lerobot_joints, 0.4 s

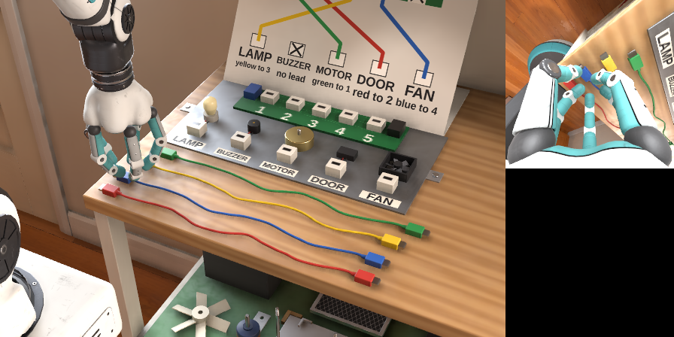R joints -15 17 126 0 37 105, 461 106 856, 0 0 -100, -1 -100 0, 38, tips 0 -32 146, 16 -5 147, 15 20 147, -14 20 147, -15 -5 147. Torso joints 613. Base. Camera -264 -532 1583, 68 39 -62, 47 -88 -4
{"j1.pos": -14.7, "j2.pos": 16.8, "j3.pos": 126.1, "j4.pos": -0.1, "j5.pos": 37.3, "j6.pos": 105.0, "grip.pos": 24, "thumb_x.pos": 0.0, "thumb_y.pos": -32.2, "thumb_z.pos": 146.4, "index_x.pos": 15.8, "index_y.pos": -5.1, "index_z.pos": 147.0, "middle_x.pos": 14.8, "middle_y.pos": 20.4, "middle_z.pos": 146.7, "ring_x.pos": -14.5, "ring_y.pos": 19.6, "ring_z.pos": 146.5, "little_x.pos": -15.4, "little_y.pos": -4.7, "little_z.pos": 146.8, "t1.pos": 613.0, "forward.pos": 0.0, "left.pos": 0.0, "turn_left.pos": 0.0}

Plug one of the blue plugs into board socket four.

{"j1.pos": -14.7, "j2.pos": 19.1, "j3.pos": 126.4, "j4.pos": -0.1, "j5.pos": 34.6, "j6.pos": 105.0, "grip.pos": 24, "thumb_x.pos": 0.0, "thumb_y.pos": -32.5, "thumb_z.pos": 146.9, "index_x.pos": 16.3, "index_y.pos": -5.2, "index_z.pos": 146.9, "middle_x.pos": 14.8, "middle_y.pos": 20.4, "middle_z.pos": 146.8, "ring_x.pos": -13.9, "ring_y.pos": 19.8, "ring_z.pos": 146.2, "little_x.pos": -15.7, "little_y.pos": -5.0, "little_z.pos": 147.0, "t1.pos": 613.0, "forward.pos": 0.0, "left.pos": 0.0, "turn_left.pos": 0.0}
